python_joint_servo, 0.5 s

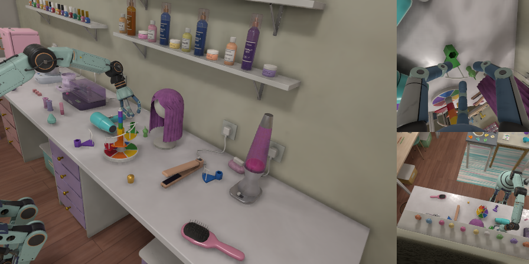R joints -7 44 54 -32 63 81, 683 -34 92, 22 -43 -88, 41 -78 48, 46, tips 0 -31 147, 26 16 147, -27 15 147. Torso joints 145. Base. Camera 63 -1201 693, 62 63 -46, 75 -65 12
arm.servo_j([-0.116, 0.767, 0.946, -0.553, 1.099, 1.421])
arm.gripper.move(0.046)
arm.move_thumb(0.000, -0.031, 0.147)
arm.move_index(0.026, 0.016, 0.147)
arm.move_middle(-0.027, 0.015, 0.147)
torso.move(0.145)
base.move(0.000, 0.000, 0.000)

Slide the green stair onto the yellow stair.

arm.servo_j([-0.121, 0.812, 0.970, -0.565, 1.047, 1.463])
arm.gripper.move(0.037)
arm.move_thumb(0.000, -0.028, 0.146)
arm.move_index(0.021, 0.012, 0.145)
arm.move_middle(-0.022, 0.013, 0.146)
